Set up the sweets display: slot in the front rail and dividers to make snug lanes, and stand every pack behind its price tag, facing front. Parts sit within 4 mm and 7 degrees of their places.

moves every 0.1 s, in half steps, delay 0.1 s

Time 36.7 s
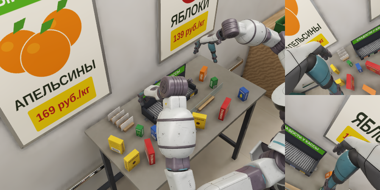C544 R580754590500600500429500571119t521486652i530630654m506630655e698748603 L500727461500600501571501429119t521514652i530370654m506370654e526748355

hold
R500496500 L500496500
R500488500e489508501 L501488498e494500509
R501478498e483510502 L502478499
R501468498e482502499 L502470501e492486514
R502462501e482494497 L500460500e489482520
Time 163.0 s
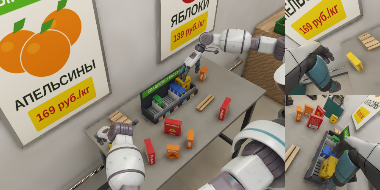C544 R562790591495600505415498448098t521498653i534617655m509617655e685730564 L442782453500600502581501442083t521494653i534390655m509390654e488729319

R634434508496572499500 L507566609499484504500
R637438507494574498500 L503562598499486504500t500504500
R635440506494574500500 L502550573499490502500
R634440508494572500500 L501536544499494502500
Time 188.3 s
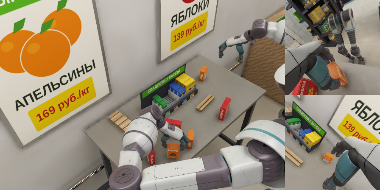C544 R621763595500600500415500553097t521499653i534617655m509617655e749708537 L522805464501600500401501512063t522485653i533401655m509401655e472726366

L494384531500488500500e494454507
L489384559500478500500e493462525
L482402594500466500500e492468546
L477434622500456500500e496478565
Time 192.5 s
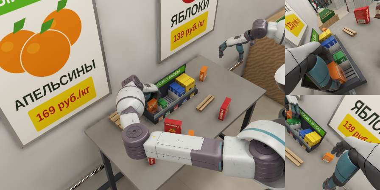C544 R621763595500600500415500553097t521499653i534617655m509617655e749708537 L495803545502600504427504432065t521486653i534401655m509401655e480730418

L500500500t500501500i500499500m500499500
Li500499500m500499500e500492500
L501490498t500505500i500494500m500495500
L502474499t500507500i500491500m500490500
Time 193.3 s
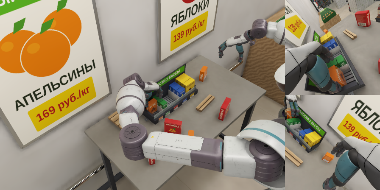C544 R621764595500600500415500553097t521499653i534617655m509617655e749708537 L498796541502600504430504429086t521495653i534389655m509389655e477724412

L592484394498472499500e474456394
L596496393498470499500e482462402
L596500393498470499500e488466410
L596502393499472498500e493478417
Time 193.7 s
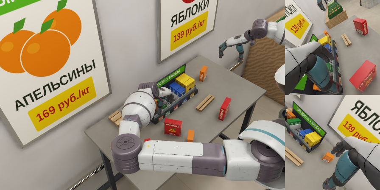C544 R621763594500600501415500553097t521499653i534617655m509617655e749708537 L515791521500600503445503417087t522495653i534389655m509388655e471714392

L594506392499472498500e495494424
L594508392499470498500e500512430
L589518397498472499500
L582528406498474499500
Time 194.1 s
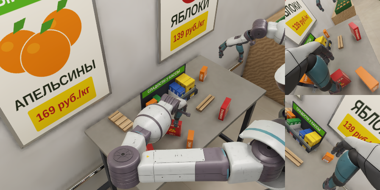C544 R621763595500600500415500553097t521499653i534617655m509617655e749708537 L537792496500600503465503406086t522495653i534389655m509388655e471714373

L564538430498480499500
L537540462498488499500
L514532487
L502518499
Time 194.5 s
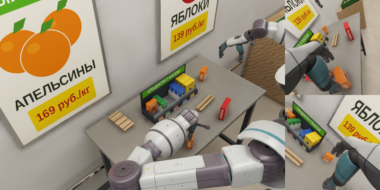C544 R621763594500600501415500553097t521499653i534617655m509617655e749708537 L548799484500600502476502403086t522495653i534389655m509388655e472722368

hold
hold
hold
L498512499500498500500t500497500i500504500m500503500
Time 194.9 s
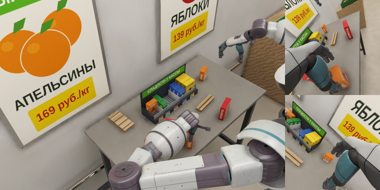C544 R621763595500600500415500553097t521499653i534617655m509617655e749708537 L548801484500600502476502403086t522495653i534389655m509388655e472723369

L496526499500496500500t500493500i500507500m500507500e501510498
L497534497t500490500i500510500m500510500e502516499
L498530499502498501500t500489500i500511500m500511500e502516501
L500520500t500490500i500511500m500511500
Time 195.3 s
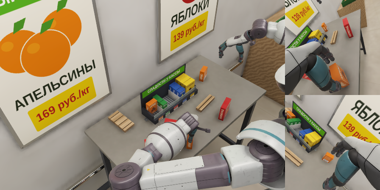C544 R621763595500600500415500553097t521499653i534617655m509617655e749708537 L547806484500600502478502402070t522488653i534397655m509396655e472726369

L502510501t500503500i500511500m500511500
L500504500t500498500i500501500m500501499
Lt500490499i499501499m500501498
Lt501482499i499501500m500501499
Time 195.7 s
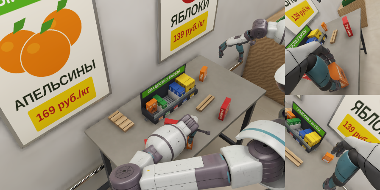C544 R621763595500600501415500553097t521499653i534617655m509617655e749708537 L548808484500600503478502402065t521490653i534404655m509404655e472727369

Li499504500m499504499
Lt501484499i500508500m499508499
L500492500
L500476500
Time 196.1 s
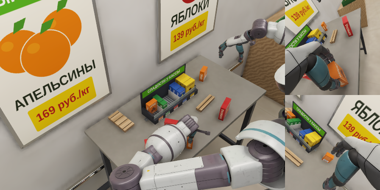C544 R621763595500600501415500553097t521499653i534617655m509617655e749708537 L548808484500600503478502402063t522485653i534401655m509401654e472726368

L500442500i499508499
L500406500
L491382510500504500500e494426500
L476378529498512499500
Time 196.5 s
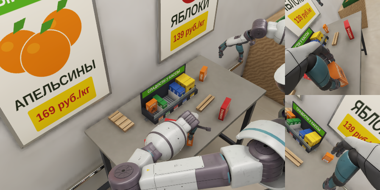C544 R621763595500600500415500553097t521499653i534617655m509617655e749708537 L547794484500600503478503402063t522485653i533402655m509401654e471718367

L452400558498524499500
L428442587498534499500
L410476607498542499500
L404494616499544498500
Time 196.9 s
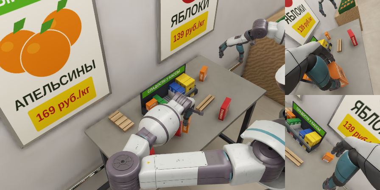C544 R622763594500600501415500553097t521499653i534617655m509617655e749708537 L537778496500600502461502408063t522485653i533402655m509401654e470706375

L404498616501544498500e504508590
L405504612500542500500e507524599
L416520600502540501500e511536600
L433554582500532500500e516552591
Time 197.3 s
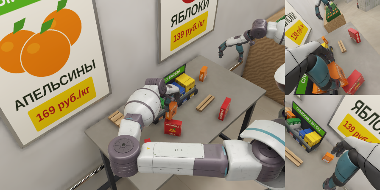C544 R621763595500600501415500553097t521499653i534617655m509617655e749708537 L517777519501600501435502424063t522485653i533402655m509401654e471711394

L454570556502522501500e516550566
L476560529501510502500e511534536
L492540506e503518511
L501518496501500502500e500506500
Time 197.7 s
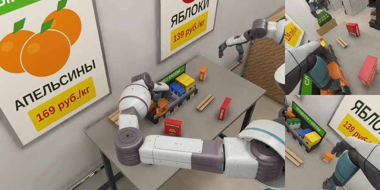C544 R621763595500600500415500553097t521499653i534617655m509617655e749708537 L510788529502600501426502433063t522485653i533402655m509401654e474718403

hold
hold
hold
hold
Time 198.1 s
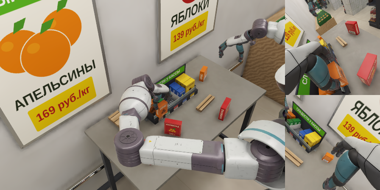C544 R621763594500600501415500553097t521499653i534617655m509617655e749708537 L510790529501600502425502433063t522485653i533402655m509401654e474719403

hold
L498498499
L498498499
hold
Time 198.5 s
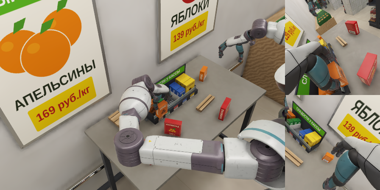C544 R621763595500600500415500553097t521499653i534617655m509617655e749708537 L509791529501600502426502433063t522485653i533402655m509401654e474719403

hold
L481498516503500497500
L463498532506500493500t500485498m500507499
L450500541506498491500
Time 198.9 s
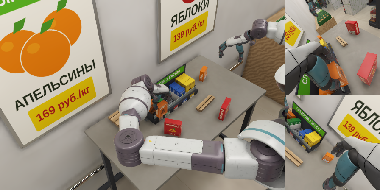C544 R621763595500600501415500553097t521499653i534617655m509617655e749708537 L507790531502600503426504433063t522485653i533402655m509401654e474721404

L455502540506498491500
L469504525506500493500
L488510507505500497500e502510501
L495510495504500499500e498502491
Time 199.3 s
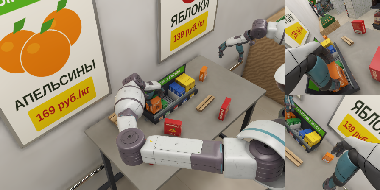C544 R621763595500600500415500553097t521499653i534617655m509617655e749708537 L500791537508599507426510433063t521485653i533402655m509401655e476725408

L496506493502500501500
L502512501497500505500
L510524511491500510500
L509540513495500513500
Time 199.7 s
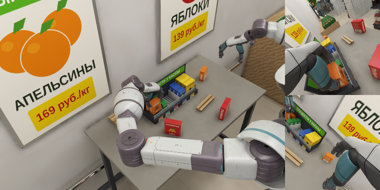C544 R621763594500600501415500553097t521499653i534617655m509617655e749708537 L499793536507599508426510433063t521485653i533402655m509401655e475725407

L501546513501500513500
L488536515504500507500
L479516524505500503500
L477506523
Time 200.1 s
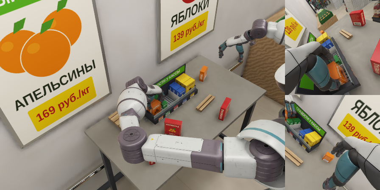C544 R621764595500600500415500553097t521499653i534617655m509617655e749708537 L499801539500600506426504433063t521485653i533402655m509401655e477727411

L485506517e504498516
L494506509501500502500
L499500504
hold
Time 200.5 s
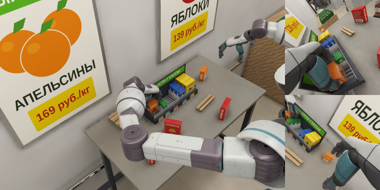C544 R621763595500600500415500553097t521499653i534617655m509617655e749708537 L496802543499600507426504433063t522485653i533402655m509401655e478727414

hold
hold
hold
hold
L500500500
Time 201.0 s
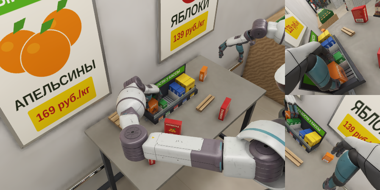C544 R621763595500600500415500553097t521499653i534617655m509617655e749708537 L496802543499600508426504433063t522485653i533402655m509401655e478727414

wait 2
R495494505500508500500t500504500i500498500m500497500 Lt500492500i500504500m500503500
R486492513500518500500t500505500i500496500m500496500 Lt500501500i500501500m500501500
R470508527500540500500t500505500m500496500 Li500499500m500499500
R456534540500560500500t500501500i500501500m500500499 L500500500
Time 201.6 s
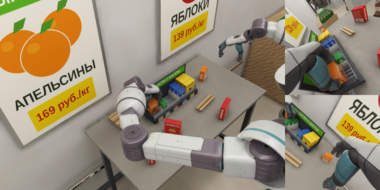C544 R620762596500600500418500557092t522502653i534615655m509614655e748708538 L496802543499600508426504433065t522486653i534401655m509401655e478727414

R444558549500576500500t500506500i499498500m500498499e423524557 L500500500t500500499i500499500m500499500
R438568554502582499500t500501500i500499500m500499500 L500496500t500501500i500499500m500499500
R436572556504584499500t500502500i499500500 L499486498500498500500t500505500i500494500m500494500
R436578554504584499500t500498500i500499500m500499500 L495472488500494500500t500507501i500491500m500491500
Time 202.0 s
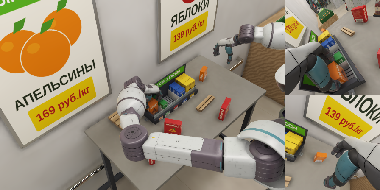C544 R611772605500600499454501589085t522507653i534613655m509612654e734713548 L496802543498600508426504433067t522487653i534400655m509399655e478727414

R438580554504584499500e361552559 L485450461499484498500t500505500m500492499
R436580554505584497500e352550552 L473436431499472498500m500496499
R439580550505580497500i500499500e349552541 L461432403499460498500
R443576543503574497500e357552527 L457438386499454498500
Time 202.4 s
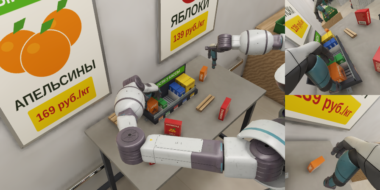C544 R599788616499600499510501599086t522505653i533612655m509611654e708723560 L494793536498600507433504426082t522493653i534391655m509391654e474721404

R461560531503554497500 L457444379497450497500
R476544521502534499500 L458450377497450497500
R491526510502516499500 L459454378497450497500e502456358
L459450378497450497500e512460360
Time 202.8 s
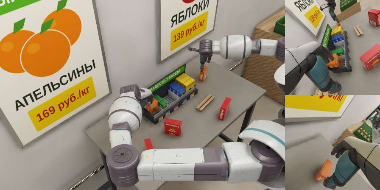C544 R590800623500600500548500588086t522505653i533611655m509611654e686731563 L484782512498600505462504408083t522494653i534391655m509390654e470710375

L457448379497448495500e521468365
L455452381497448497500e528480369
L457460386497452497500e532488384
R500502500 L460462399497458497500
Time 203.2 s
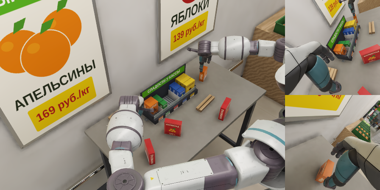C544 R590801624500600501550499587086t522505653i533611655m509611654e684732564 L476772488499600503497503400083t522494653i534391655m509390654e474704347

L470468426497468497500
L482480452496480499500
L493492480496490499500
hold
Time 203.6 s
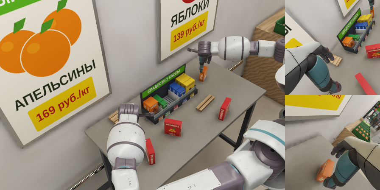C544 R590801623501600501550499587086t522505653i533611655m509611654e684732564 L470766471500600502521502402083t522494653i534391655m509390654e480703330

hold
L498500499
hold
hold
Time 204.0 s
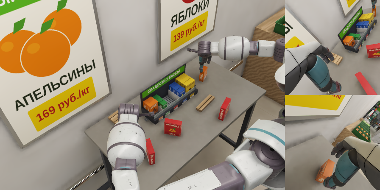C544 R589801624501600501550499587086t522505653i533611655m509611654e684732564 L469766470500600501522501402083t522494653i534391655m509390654e480703330

hold
R500500500
L500500500
hold
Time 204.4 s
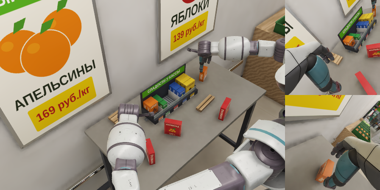C544 R590801624501600501550499587086t522505653i533611655m509611654e684732564 L469766470500600501522501402083t522494653i534391655m509390654e480703330

R500498500
hold
hold
R500512500500502500500t500504500i500498500m500496500
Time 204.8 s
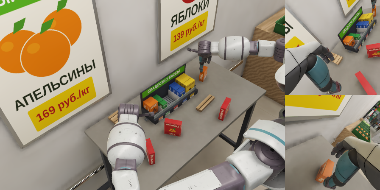C544 R590801624501600501550499587086t522505653i533611655m509611654e684732564 L469765470500600501522501402083t522494653i534391655m509390654e480703330

R502526501t500507500i500494500m500493500
R500534500500502500500t500510500i500491500m500490500
R500532500t500511500i500489500m500489500
R500522500t500511500i500489500m500489500
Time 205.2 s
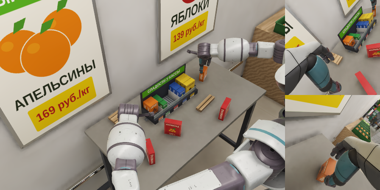C544 R590807624501600501551499586067t522514653i533602655m509601654e683734563 L469765470500600501522501402083t522494653i534391655m509390654e480703330

R500512500t500498500i500489500m500494500
R500504500t500501500i500500499m500499500
Rt500508499i500500499m500498499
Rt501516499i500499500m500497499
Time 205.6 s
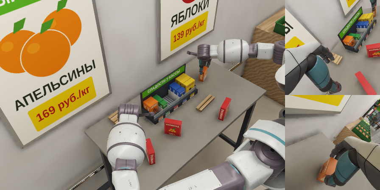C544 R590808624501600501551499586066t522512653i534598654m509598655e683735563 L470765470500600501522501402083t522494653i534391655m509390654e480703330

Rt501516499i499496500m500495499
R500502500t501516499i499492500m500492499
R500494500
R500476500
R500444500e507472506
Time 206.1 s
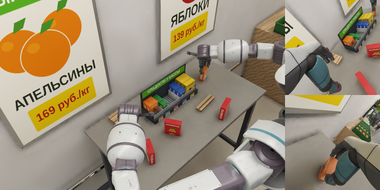C544 R590808624501600501551499586063t522516653i533599655m509599654e683735563 L469766470500600501522501402083t522494653i534391655m509390654e480703330

R498406499500498500500e510458509
R490380489500490500500e512450509
R478372472498476499500e514450508
R457382450498458499500e517454505
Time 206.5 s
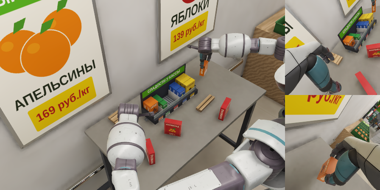C544 R589792623500600501549499587063t522515653i533599655m509599655e685728564 L469766470500600501522501402083t522494653i534391655m509390654e480703330

R440408429500440500500e518464503
R428442413500428500500e518476501
R423470406498420499500e516488500
R422488403498418499500e511496499
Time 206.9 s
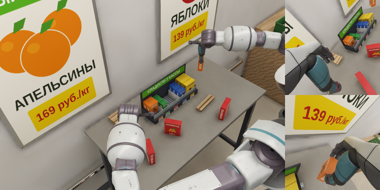C544 R576772608500600502506498600063t522515653i533599655m509599655e689720565 L469766470500600501522501402083t522494653i534391655m509390654e480703330

R422498403498418501500e507500498
R420500403498418501500e498500499
R420502403498418501500e492502500
R420504403498418501500e485506502
